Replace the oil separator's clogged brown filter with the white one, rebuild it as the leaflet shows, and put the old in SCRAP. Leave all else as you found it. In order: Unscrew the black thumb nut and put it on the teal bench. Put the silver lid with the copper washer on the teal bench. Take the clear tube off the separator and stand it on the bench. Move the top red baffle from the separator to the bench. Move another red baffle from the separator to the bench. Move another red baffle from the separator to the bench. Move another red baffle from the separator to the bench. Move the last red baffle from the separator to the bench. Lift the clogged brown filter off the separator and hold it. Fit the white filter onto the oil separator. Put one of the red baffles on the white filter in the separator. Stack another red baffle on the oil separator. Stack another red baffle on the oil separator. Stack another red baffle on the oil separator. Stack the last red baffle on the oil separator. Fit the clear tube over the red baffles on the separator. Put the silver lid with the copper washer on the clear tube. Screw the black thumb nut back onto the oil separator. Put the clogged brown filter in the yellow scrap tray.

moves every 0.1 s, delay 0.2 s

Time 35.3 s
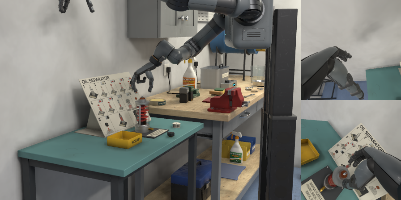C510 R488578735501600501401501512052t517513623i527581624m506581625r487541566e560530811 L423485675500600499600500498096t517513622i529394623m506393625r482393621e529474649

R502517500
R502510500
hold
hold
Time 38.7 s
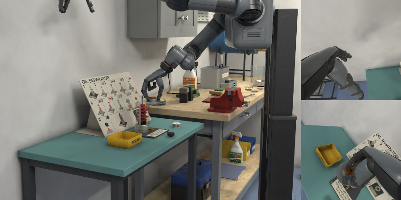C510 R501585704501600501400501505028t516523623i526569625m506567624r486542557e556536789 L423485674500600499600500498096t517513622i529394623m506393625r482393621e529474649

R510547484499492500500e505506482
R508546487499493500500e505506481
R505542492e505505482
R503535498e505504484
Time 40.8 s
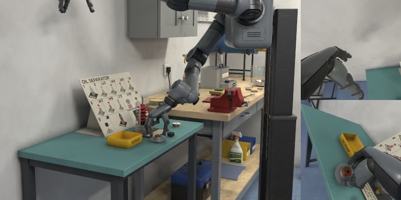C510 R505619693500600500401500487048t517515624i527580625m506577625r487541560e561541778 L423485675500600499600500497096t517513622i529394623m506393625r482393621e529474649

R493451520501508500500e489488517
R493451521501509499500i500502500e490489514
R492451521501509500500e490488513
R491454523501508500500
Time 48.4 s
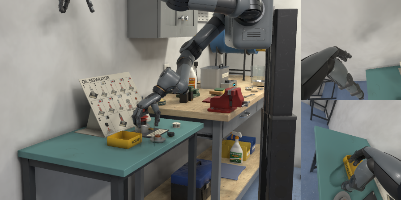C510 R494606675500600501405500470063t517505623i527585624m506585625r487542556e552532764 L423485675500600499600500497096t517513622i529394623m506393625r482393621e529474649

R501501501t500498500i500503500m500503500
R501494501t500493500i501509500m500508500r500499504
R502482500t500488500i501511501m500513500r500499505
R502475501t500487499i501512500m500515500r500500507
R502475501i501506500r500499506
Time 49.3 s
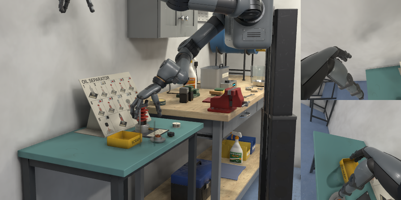C510 R494595676500600500405500470096t516490623i529601625m506604625r487540565e550530767 L423485675500600499600500497096t517513622i529394623m506393625r482393621e529474649

hold
Rm500499500
Ri500501500m500485499
Rt500499500m500455485
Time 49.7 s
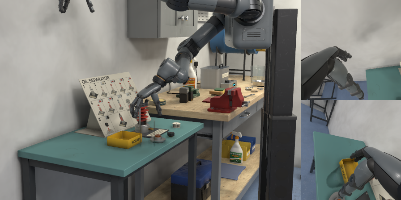C510 R493595675500600501405500470096t516489622i529603624m506604625r487540566e550530767 L423485675500600499600499497096t517513622i529394623m506393625r482393621e529474649

Rt500498500i500501500m500447466
Ri500501500m500458454
Rm500482465
hold
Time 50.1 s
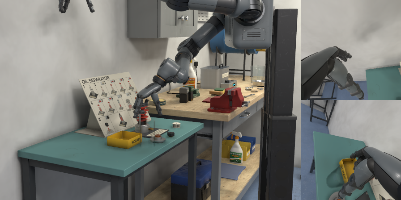C510 R493595676500600501405500470075t516488622i529605624m506554602r487540566e550530767 L423485675500600499600500497096t517513622i529394623m506393625r482393621e529474649

Rm500499494
hold
hold
R507498510498501499500t501507502i500498501e497498510
R513495521496503499500t500513502i499493501
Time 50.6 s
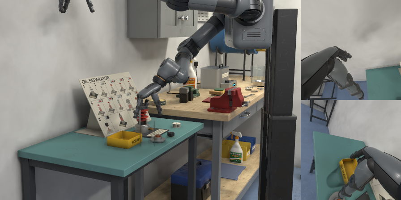C510 R493595676500600501405500470070t516488622i529604624m506544575r487540566e550530767 L423485675500600499600500497096t517513622i529394623m506393625r482393621e529474649

R519494533495504499500t500517502i499488501
R524493542493505498500t500513500i499488500
R527491548493506498500t500510500i499490500e513506554
R528491549493506497500t500510500i499490500e517502554
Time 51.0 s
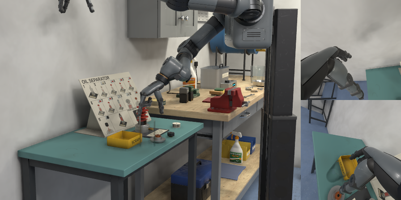C510 R498593683501600496404500473054t517499624i528596625m506544575r487540566e551532779 L423485674501600499600499498096t517513622i529394623m506393625r482393621e529474649

R527492548492506497500t500514500i499489500e522500552
R526492548492506498500t500512500i499490500e527497552
R522494550491507497500t500509500i499489500e530492551
R515496553489508497500t500497500i500498500e533487550
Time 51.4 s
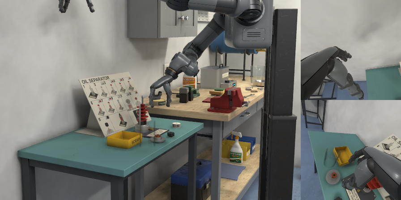C510 R510589704503598483402500482034t517513624i527583625m506544575r487540566e560534804 L423485675500600499600499497096t517513622i529394623m506393625r482393621e529474649

R503499553488510496500t500502499i499493499m500500499r500501499e532483544
R492503550486511496500t500501500m500500501r500500501e528481535
R482506546486511496500t500504500r500500501
R475508542486510496500t500503500i500497500m500500501r500500501
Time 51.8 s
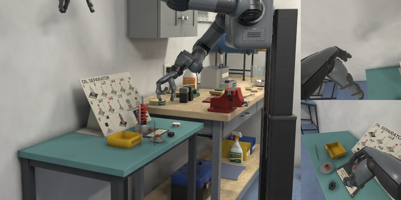C510 R515586726504594467400503495025t517518624i526575625m506544574r487540566e576530826 L423485675500600499600499497096t517513622i529394623m506393625r482393621e529474649

R472509534487510497500t500508499i499492499m500500497r500500498
R472510527489509497500t500502499i500499500m500500499r500501500
R473510510492506498500t500499500i500502500r500500501
R474510494496504500500r500500501
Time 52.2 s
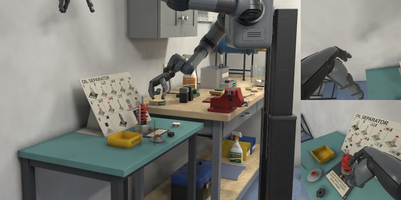C510 R505588744502585447401509509016t517523624i525568624m506544575r487540566e586524835 L423485675500600499600500497096t517513622i529394623m506393625r482393621e529474649

R478510484499502500500m500500501
R482509480e471509478
R487506481
R491504486
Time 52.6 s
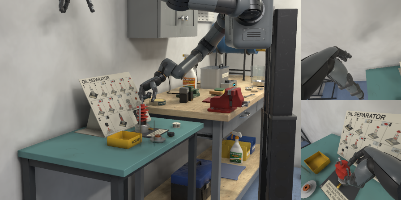C510 R493593743501580440402512515018t517523623i526570624m506544574r487540567e582528830 L423485675500600499600500497096t517513622i529394623m506393625r482393621e529474649

R497503493
hold
hold
hold
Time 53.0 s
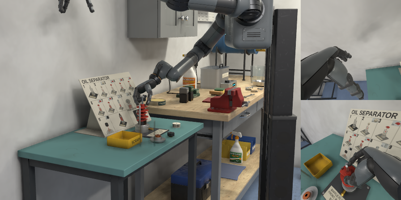C510 R488595737501580440402512515018t517523623i526570624m506544575r487540567e576531825 L423485675500600499600499498096t517513622i529394623m506393625r482393621e529474649

hold
hold
R502502498t500505500i500497500
R502503497
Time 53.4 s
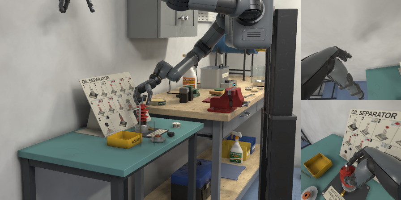C510 R488595737500580440402511515018t517523623i526570624m506544575r487540567e576531825 L423485675500600499600500497096t517513622i529394623m506393625r482393621e529474649

R502503498499499501500t500505500i500497500
Rt500504500i500497500
R502501500500500500500t500504500i500497500
Rt500504500i500497500
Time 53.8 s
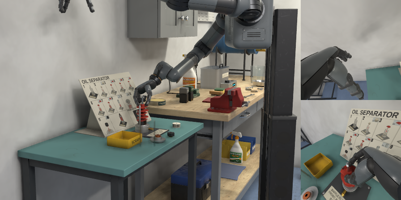C510 R488595736500580440402511514012t517527623i525567624m506544575r487540567e576531824 L423485675500600499600500497096t517513622i529394623m506393625r482393621e529474649

Rt500504500i500497500
Rt500504500i500497500
Rt500499500i500496500
Rt501504499i500497499
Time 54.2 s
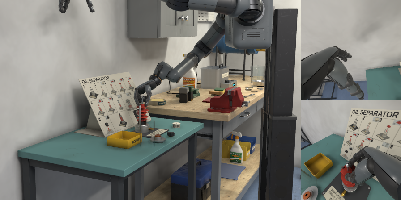C510 R488595736500580440402511514006t517531624i525564625m506544575r487540567e576531824 L423485675500600499600500497096t517513622i529394623m506393625r482393621e529474649

Rt501510497i499492497m500500497r500500497
R502499500t501516495i499488495
R502490500t501514496m500500497r500500497
R501479500t502514496m500500497r500500497
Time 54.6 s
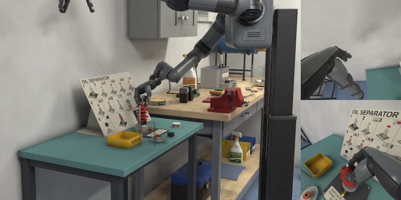C510 R488595736500580440402511514004t517532623i525562624m506544573r487540565e576531824 L423485675500600499600500497096t517513622i529394623m506393625r482393621e529474649

R502469500m500500497r500500497
R502465500m500500497r500500497
R501465500m500500497r500500497e485480507
R502469501e486481506
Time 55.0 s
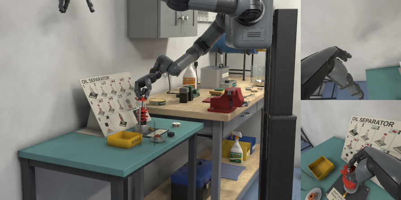C510 R488585736500580440402511515003t515533623i525561624m506544570r487540562e575528827 L423485675500600499600500497096t517513622i529394623m506393625r482393621e529474649

R506481505t504513496m500500497r500501497e493486506
R511493511e501491507
R520502521t505513496m500500497e512491512
R527508530i499488496m500501498r500501499e521489517
